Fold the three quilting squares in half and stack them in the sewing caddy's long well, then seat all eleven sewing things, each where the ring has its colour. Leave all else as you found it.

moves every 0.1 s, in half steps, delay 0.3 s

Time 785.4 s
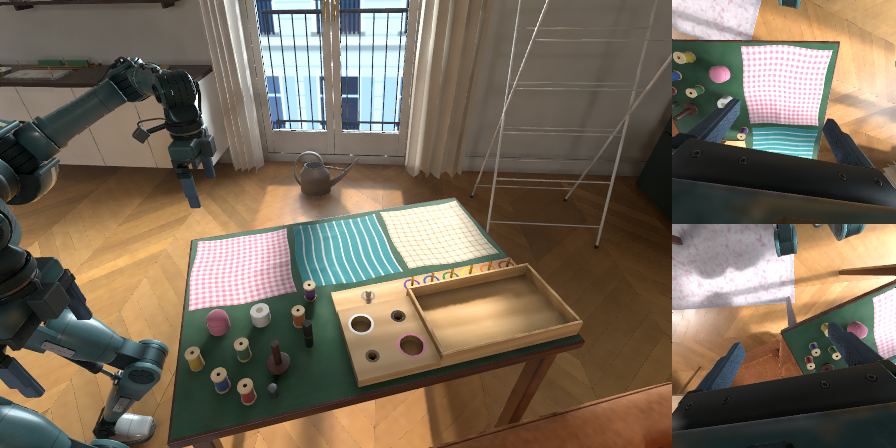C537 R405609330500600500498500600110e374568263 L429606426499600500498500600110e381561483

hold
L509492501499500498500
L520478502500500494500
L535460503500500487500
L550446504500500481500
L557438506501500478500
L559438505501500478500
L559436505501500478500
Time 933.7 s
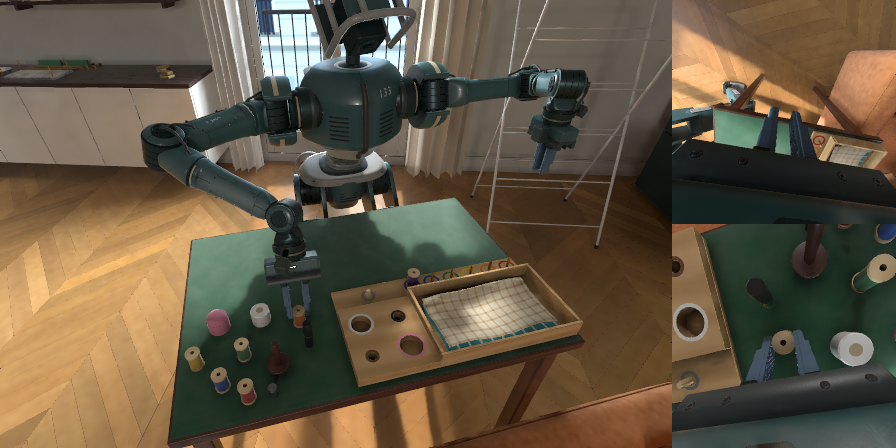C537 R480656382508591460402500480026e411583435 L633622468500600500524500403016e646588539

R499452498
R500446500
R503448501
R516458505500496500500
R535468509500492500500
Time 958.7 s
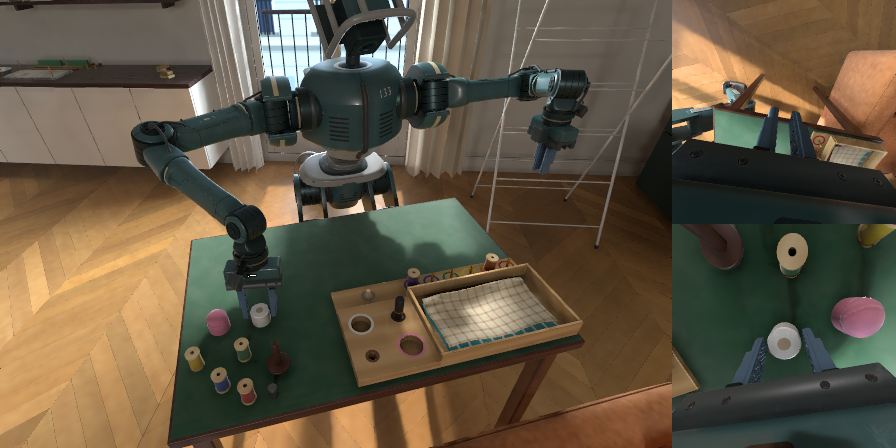C537 R459658385502598480400500491048e403585442 L633622468500600500524500403016e646588539

hold
R500500500500500500497
hold
R500500500500500500497
hold
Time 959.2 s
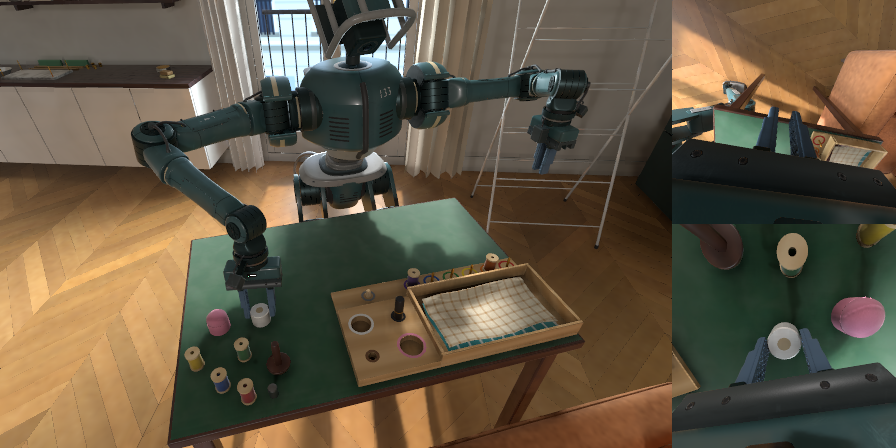C537 R459658385502598480400500491040e403585442 L633622468500600500524500403016e646588539

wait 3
R500490500
R500476500
R500462500
R502454499e497480505
R509456497500498500500
R522464497500496500500
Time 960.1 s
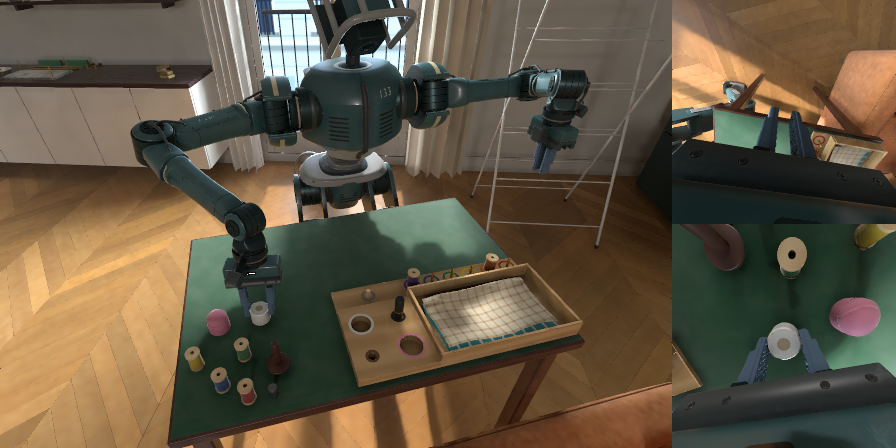C537 R459653385502598480400500491040e402583443 L633622468500600500524500403016e646588539

R546478493500492500500
R568490490500488500500
R580498488500486500500
R584500486500486500500
R584500486500486500500
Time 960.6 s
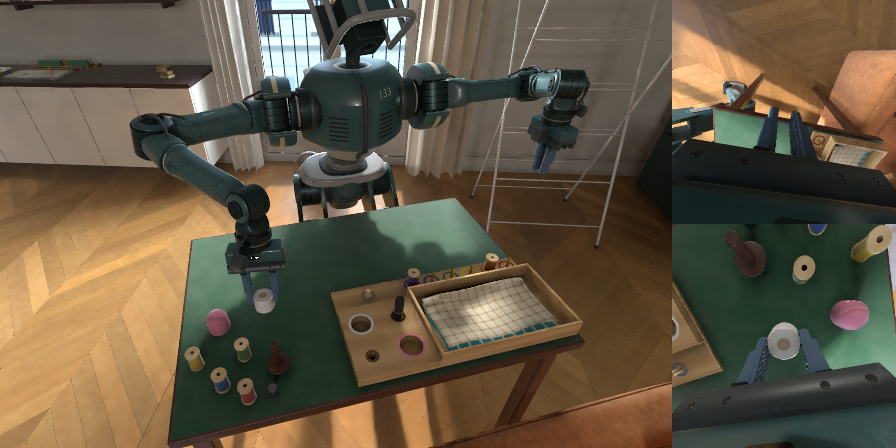C537 R467645384503598480401500487040e408579438 L633622468500600500524500403016e646589539

R584502486500484500500e563492462
R582500487500484500500e564492466
R584498486499486498500e566496469
R584500486499486498500
R580502488500486500500
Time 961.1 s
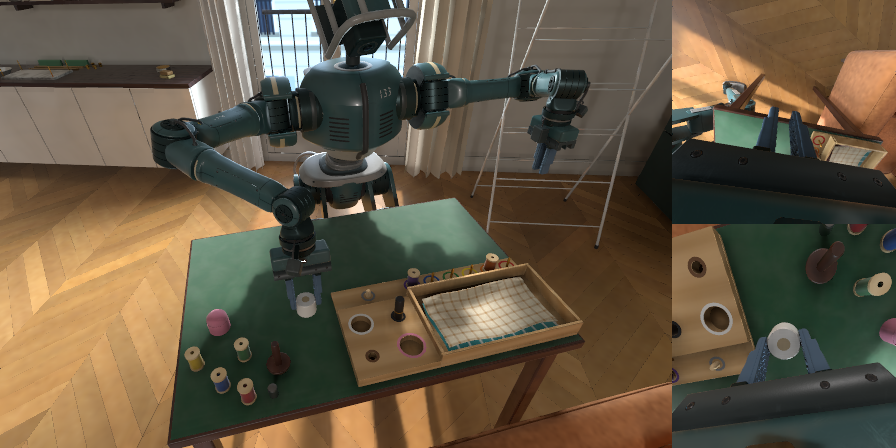C537 R490645380505598481404500472040e425578426 L633622468500600500524500403016e646588539

R571506491500488500500
R552510493498490501500
R530514494
R512518498499498498500
R500516500
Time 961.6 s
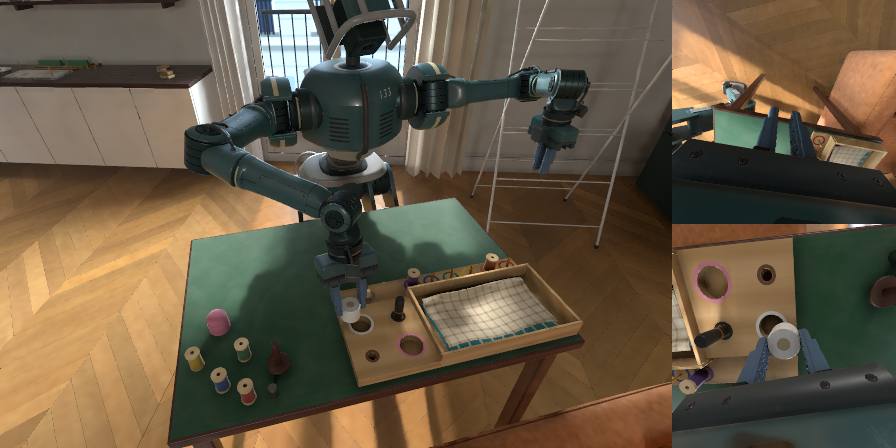C537 R511646377507598482408500461040e442579420 L633622468500600500524500403016e646589538

R497510499
R500506500
hold
hold
hold
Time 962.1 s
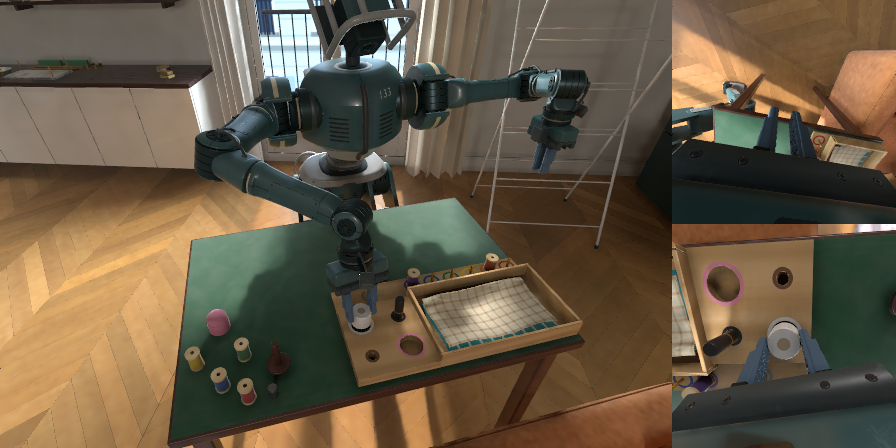C537 R514650376508598482409500459040e444581420 L633622468500600500524500403016e646589538

R500502500
R500506500
R498508501
R500510500
R500510500
R500508500
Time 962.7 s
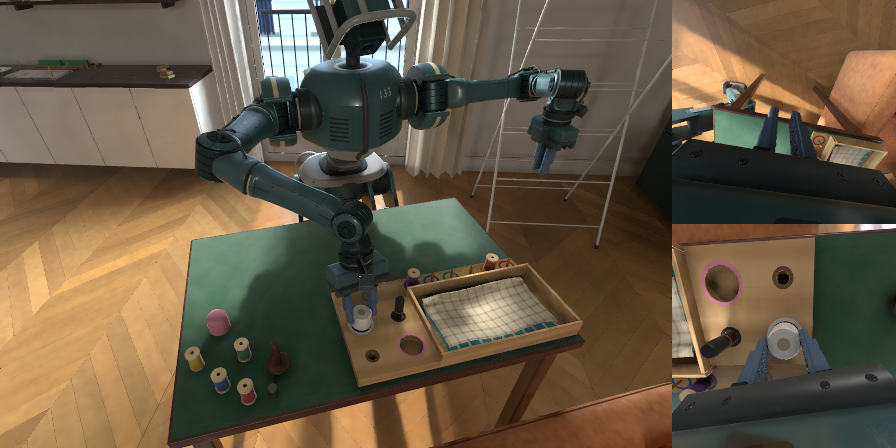C537 R514651376508598482409500459040e444582420 L633622468500600500524500403016e646589538

R500506500
R500504500
R500502500
hold
hold
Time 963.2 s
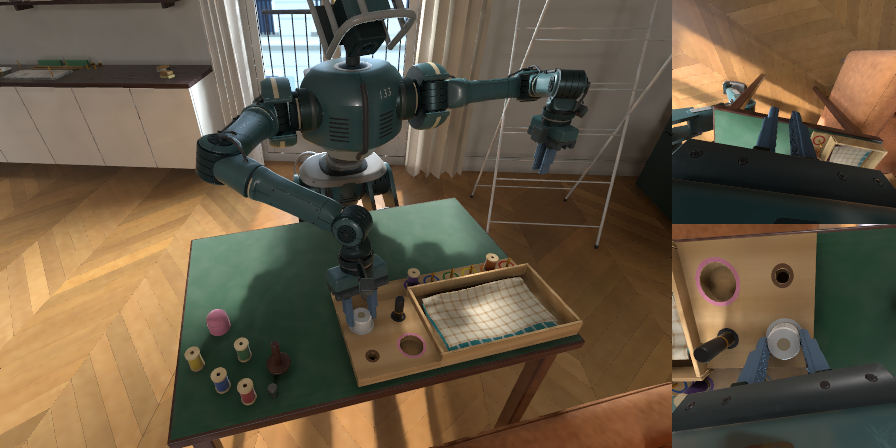C537 R514653376508598482409500459040e444583420 L633622468500600500524500403016e646589538

R500502500
R500506500
R500508500
R500508500
R500508500
R500506500
hold
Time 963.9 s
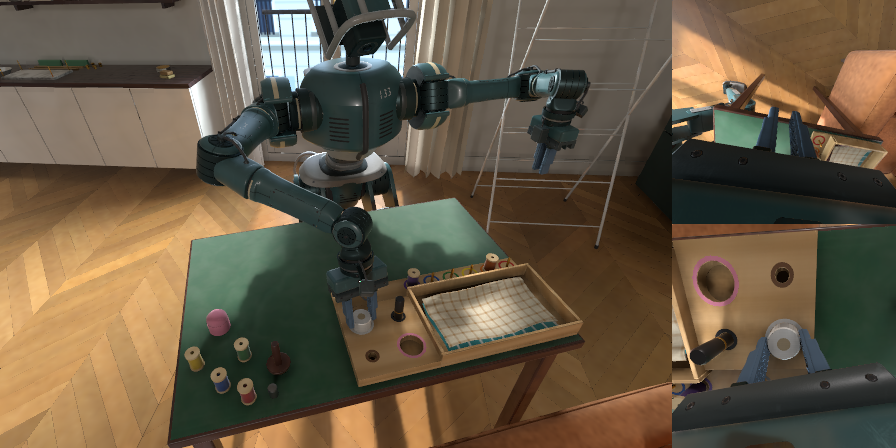C537 R514655376508598482409500459040e444584420 L633622468500600500524500403016e646589538

hold
R500500500500500500518
hold
hold
hold
